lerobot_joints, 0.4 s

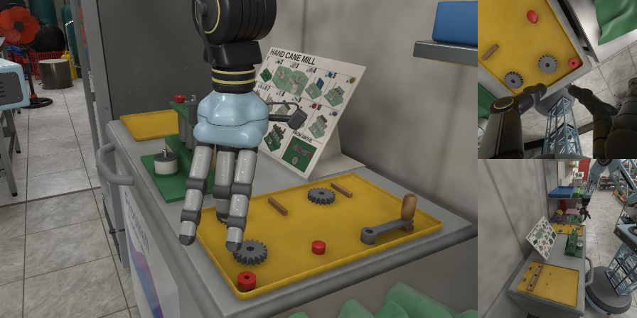R joints 40 42 -33 113 38 37 50, 305 -543 989, 0 2 -100, -85 -53 -1, 40, tips 0 -32 175, 30 125 157, 0 31 178, -30 125 157. Torso joints 630. Base. Camera -67 -924 1286, 65 65 -39, 70 -71 0
{"j1.pos": 39.7, "j2.pos": 41.7, "j3.pos": -33.1, "j4.pos": 113.4, "j5.pos": 37.6, "j6.pos": 37.1, "j7.pos": 50.2, "grip.pos": 26, "thumb_x.pos": 0.0, "thumb_y.pos": -32.3, "thumb_z.pos": 175.4, "index_x.pos": 30.3, "index_y.pos": 124.6, "index_z.pos": 156.7, "middle_x.pos": 0.0, "middle_y.pos": 30.7, "middle_z.pos": 177.8, "ring_x.pos": -30.3, "ring_y.pos": 124.8, "ring_z.pos": 156.7, "t1.pos": 629.8, "forward.pos": 0.0, "left.pos": 0.0, "turn_left.pos": 0.0}

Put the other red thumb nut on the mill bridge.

{"j1.pos": 45.0, "j2.pos": 47.5, "j3.pos": -32.2, "j4.pos": 108.5, "j5.pos": 41.3, "j6.pos": 36.5, "j7.pos": 51.5, "grip.pos": 26, "thumb_x.pos": 0.0, "thumb_y.pos": -32.8, "thumb_z.pos": 175.3, "index_x.pos": 30.3, "index_y.pos": 124.7, "index_z.pos": 156.6, "middle_x.pos": 0.0, "middle_y.pos": 30.6, "middle_z.pos": 177.9, "ring_x.pos": -30.3, "ring_y.pos": 124.1, "ring_z.pos": 157.2, "t1.pos": 629.9, "forward.pos": 0.0, "left.pos": 0.0, "turn_left.pos": 0.0}
